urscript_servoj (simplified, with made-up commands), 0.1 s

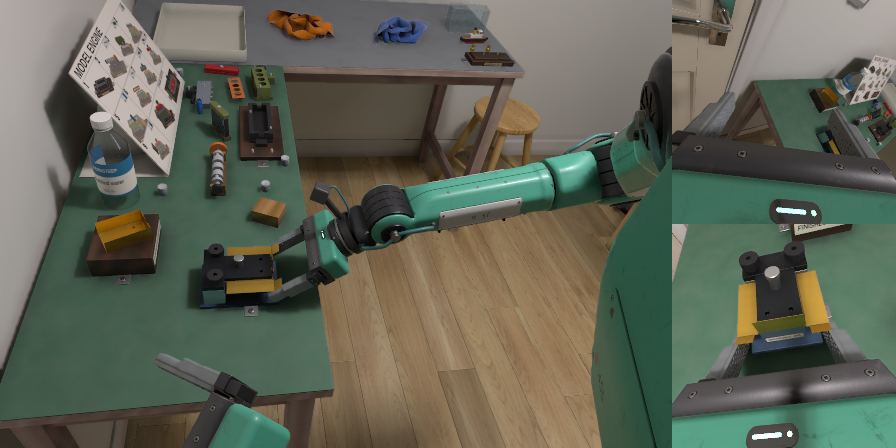R joints -24 48 -7 115 -143 25 4, 477 -357 756, 76 30 -58, 37 -93 0, 86. L joints 7 14 -44 139 -15 -75 -130, 470 27 985, 86 -31 -40, -17 -92 35, 110. Torso joints 655. Base. Camera 318 155 1379, 10 -72 -69, -97 -23 10
right: servoj([-0.4124, 0.8441, -0.1233, 2.0018, -2.5001, 0.4368, 0.0622])
right: rq_move(55)
left: servoj([0.1293, 0.2366, -0.7699, 2.4318, -0.2687, -1.3169, -2.2642])
left: rq_move(0)
set_torso([0.655])
set_base([0.000, 0.000, 0.0000])

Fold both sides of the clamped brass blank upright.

right: servoj([-0.4170, 0.8517, -0.0981, 2.0383, -2.5003, 0.4563, 0.0772])
left: servoj([0.1244, 0.2409, -0.7694, 2.4358, -0.2700, -1.3133, -2.2625])
set_base([0.000, 0.000, -0.0001])
